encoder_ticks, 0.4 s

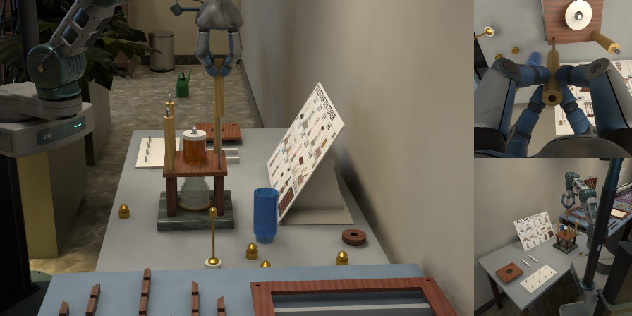R joints 3 -13 33 47 0 100 -65, 667 74 1120, 0 0 -100, 26 96 0, 15, tips 0 -18 156, 17 0 156, 0 16 156, -17 0 156. Torso joints 583. Base. Camera 1479 -1173 1459, -49 80 -35, 85 52 0
2077,1900,2423,2581,2051,3187,1314,15,0,-18,156,17,0,156,0,16,156,-17,0,156,583,0,0,2048

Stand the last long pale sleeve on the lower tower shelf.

2117,1845,2389,2804,2044,2998,1336,0,0,-8,151,3,2,149,0,1,148,-3,2,149,583,0,0,2048
